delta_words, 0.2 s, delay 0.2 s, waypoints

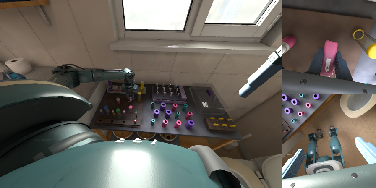R 267 135 105, 0 100 0, 85 0 -53, 110. L -79 545 467, -1 100 -8, 98 -1 -19, 24. Base. Head 32 47. Camera 603, 0 73 68, 100 0 0

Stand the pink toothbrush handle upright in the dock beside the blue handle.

R right 0 L right 7 up 1 near 9 tipnear 10 ccw 14 close 4 B500500500 E496498
